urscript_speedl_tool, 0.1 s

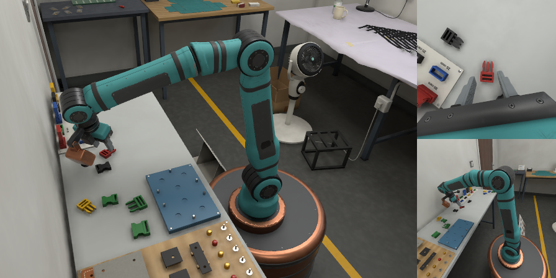R -338 734 911, 12 93 35, 94 0 -34, 48. Base. Camera 1632, 2 60 80, 100 -4 0

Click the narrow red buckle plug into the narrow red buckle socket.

speedl(in_tool([-0.019, -0.004, 0.026, -0.15, -0.02, 0.43]), a=5)
rq_move(144)
set_base([0.000, 0.000, 0.00])
